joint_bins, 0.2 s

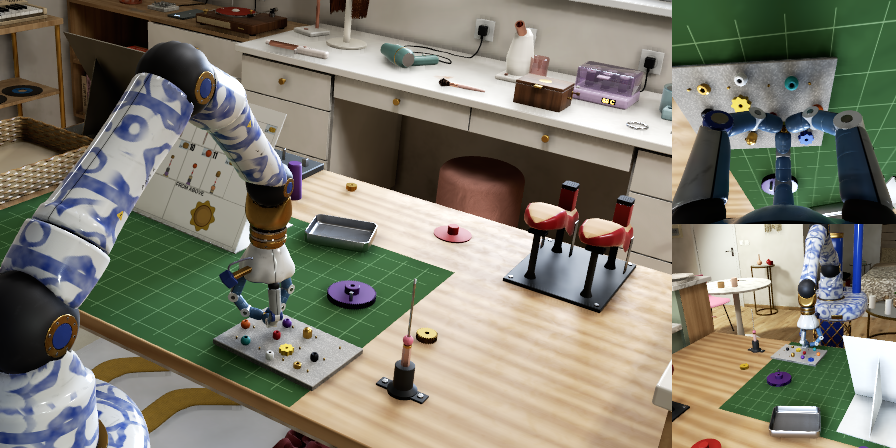R joints 9 46 1 92 -1 41 -48, 569 -76 44, 2 0 -100, 76 64 1, 6, tips 0 -11 129, 10 5 130, -11 5 130. Torso joints 542. Camera -620 -546 815, 87 26 -42, 32 -95 7

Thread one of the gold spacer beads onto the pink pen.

134 115 123 124 131 145 136 0 128 128 128 128 128 128 128 128 128 128
